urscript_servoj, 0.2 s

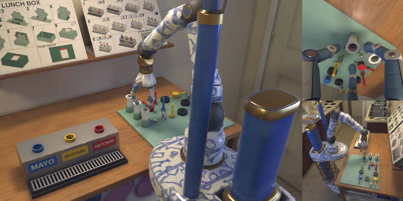R joints 23 20 25 115 -11 47 10, 458 -8 139, 0 0 -100, 100 -2 0, 56, tips 0 -36 147, 31 18 147, -31 18 147. Torso joints 577. Base. Camera -550 630 790, 73 -49 -47, -54 -84 2
servoj([0.4006, 0.3434, 0.4439, 2.0148, -0.1975, 0.8248, 0.1706])
rq_move(155)
set_thumb([0.000, -0.036, 0.147])
set_index([0.031, 0.018, 0.147])
set_middle([-0.031, 0.018, 0.147])
set_torso([0.577])
set_base([0.000, 0.000, 0.0000])

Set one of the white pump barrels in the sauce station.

servoj([0.4020, 0.3748, 0.4449, 2.0341, -0.2240, 0.7751, 0.1916])
set_middle([-0.032, 0.018, 0.147])
set_base([0.000, 0.000, 0.0001])
